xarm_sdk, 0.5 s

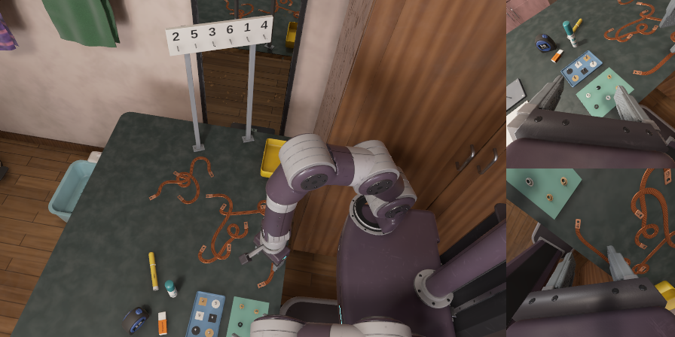R 321 -110 119, 1 -4 -100, 75 -66 3, 60. L 352 96 132, 64 -43 -64, -73 -61 -32, 94. Camera 377 301 1181, 1 -56 -83, -100 -9 4
right.set_servo_cartesian([320.9, -109.8, 118.7, 178.1, 1.6, 48.8])
right.set_gripper_position(543)
left.set_servo_cartesian([352.0, 95.9, 131.7, -153.6, -44.7, -69.4])
left.set_gripper_position(850)

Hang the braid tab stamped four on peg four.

right.set_servo_cartesian([323.4, -93.4, 91.8, 191.7, -13.5, 42.7])
left.set_servo_cartesian([351.9, 95.6, 131.6, -153.7, -44.7, -69.4])
